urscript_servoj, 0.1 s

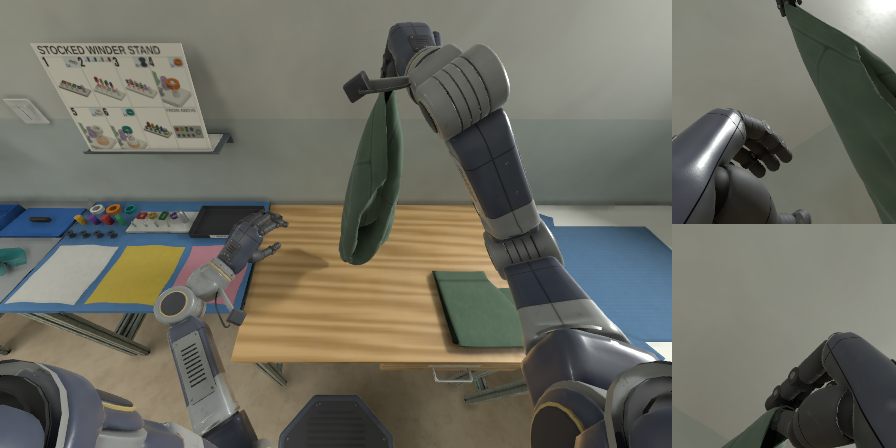R joints 19 74 -40 105 11 -82 37, 605 -96 811, 74 6 -67, 67 5 74, 0, tips 14 39 125, 22 49 125, 6 48 126, -12 47 122, -28 49 110. L joints 75 -14 -46 113 80 -68 -78, 470 137 515, 69 -50 -53, -43 30 -85, 45, tips 15 -17 124, 21 -77 125, 4 -77 125, -12 -77 122, -28 -79 109. Torso joints 767. Base. Head 0 49. Camera 112 0 966, 66 0 -75, 0 -100 0
servoj([0.3256, 1.2952, -0.7045, 1.8288, 0.1910, -1.4320, 0.6413]) # right
rq_move(255) # right
set_thumb([0.014, 0.039, 0.125]) # right
set_index([0.022, 0.049, 0.125]) # right
set_middle([0.006, 0.048, 0.126]) # right
set_ring([-0.012, 0.047, 0.122]) # right
set_little([-0.028, 0.049, 0.110]) # right
servoj([1.3156, -0.2444, -0.8052, 1.9776, 1.3975, -1.1835, -1.3531]) # left
rq_move(135) # left
set_thumb([0.015, -0.017, 0.124]) # left
set_index([0.021, -0.077, 0.125]) # left
set_middle([0.004, -0.077, 0.125]) # left
set_ring([-0.012, -0.077, 0.122]) # left
set_little([-0.028, -0.079, 0.109]) # left
set_torso([0.767])
set_base([0.000, 0.000, 0.0000])
set_head([0.0017, 0.8517])

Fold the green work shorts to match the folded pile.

servoj([0.3250, 1.2972, -0.7036, 1.8290, 0.1921, -1.4345, 0.6404]) # right
rq_move(253) # right
set_thumb([0.019, 0.076, 0.105]) # right
set_index([0.019, 0.029, 0.116]) # right
set_middle([0.005, 0.037, 0.119]) # right
servoj([1.3158, -0.2450, -0.8043, 1.9778, 1.3977, -1.1845, -1.3535]) # left
set_middle([0.004, -0.076, 0.125]) # left
set_ring([-0.012, -0.077, 0.121]) # left
set_base([0.000, 0.000, 0.0001])
set_head([0.0006, 0.8517])
